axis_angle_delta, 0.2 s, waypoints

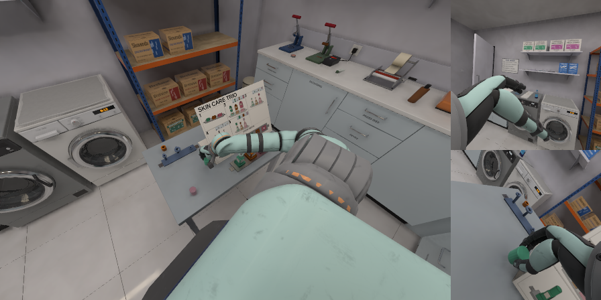R 379 -311 66, 0 -1 -100, 100 1 0, 22, tips 13 22 104, 20 57 105, 5 57 105. L 285 453 470, 65 -61 -46, -76 -51 -40, 81, tips 13 10 103, 18 -89 104, 3 -89 105. Base. Head -49 51. Camera 44 -56 657, 41 -47 -78, -75 -66 1

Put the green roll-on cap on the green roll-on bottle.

right position: -3.8 -4.7 3.0; rotation: 0.01 0.01 1.00 17.8; gripper: 0.8; thumb: 0.2 1.8 -0.6; index: -0.1 -0.9 -0.2; middle: 0.0 -0.9 -0.3
left position: -0.1 -0.1 0.0; rotation: 0.90 -0.29 0.32 0.2
base: 0.0 0.0 0.0
head: 0.1 0.0
